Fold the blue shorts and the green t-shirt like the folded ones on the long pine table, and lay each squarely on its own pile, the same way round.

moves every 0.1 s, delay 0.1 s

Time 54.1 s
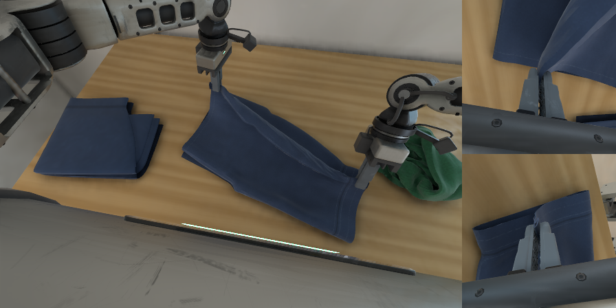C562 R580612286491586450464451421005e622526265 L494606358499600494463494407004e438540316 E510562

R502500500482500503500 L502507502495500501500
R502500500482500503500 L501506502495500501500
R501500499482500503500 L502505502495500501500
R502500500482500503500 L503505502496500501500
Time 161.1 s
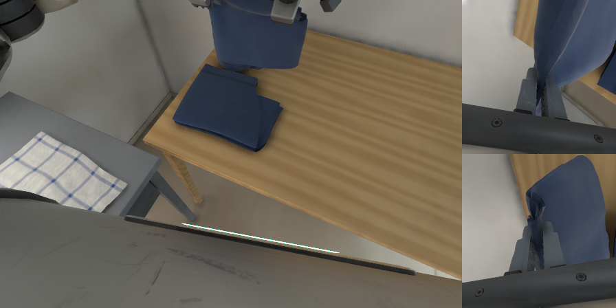C562 R541570386526570567475572435011e571509296 L496570403525570567475572435008e431530316 E510562

R493511483e501496499 L493511483
R492510481499500500500e500494499 L492510481499500500500
R492509480 L491510480
R492510479 L491510480
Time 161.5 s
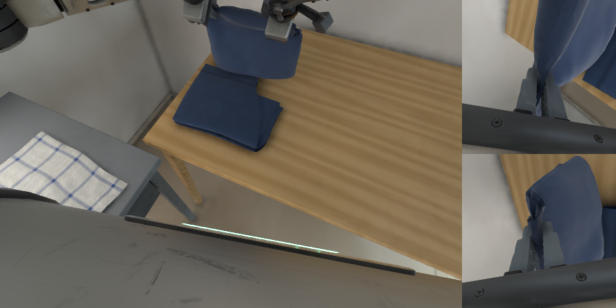C562 R538575379525570567475571434011e571509296 L493575396525570567475571434008e424532314 E510562

R491510480 L491510480
R491509481499500500500 L491510480
R492510481 L492510481500500501500
R492510481 L492510482
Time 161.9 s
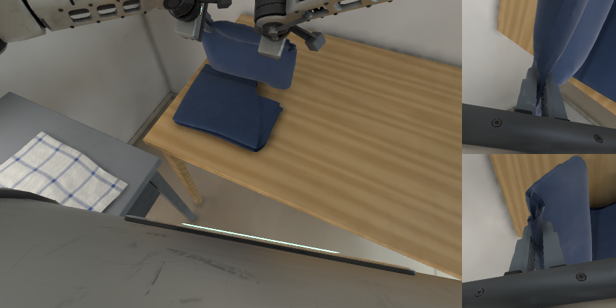C562 R534580371525571566475571434011e572508296 L489580387525570567475571434008e417534311 E510562

R492511481 L492510482
R492510482 L492510482
R492510482 L492510482
R493510483 L492510483
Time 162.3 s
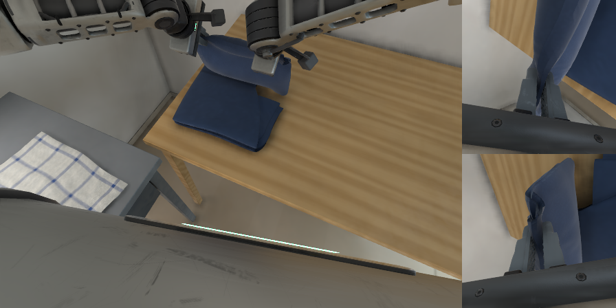C562 R531584363525571566475571434011e571508296 L486584380525571566475571434008e411536307 E510562

R495506489 L495506489
Le496497498
R500500500
hold
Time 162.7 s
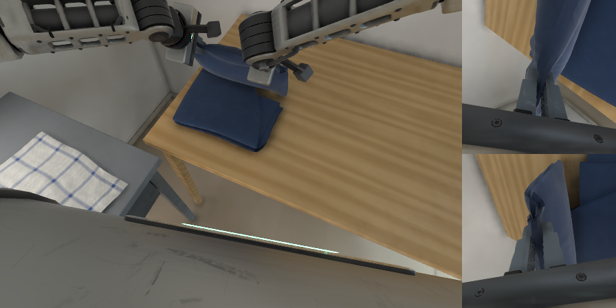C562 R529586359525571566475571434011e571509296 L484586376525570566475571434008e408537305 E510562

hold
hold
hold
hold
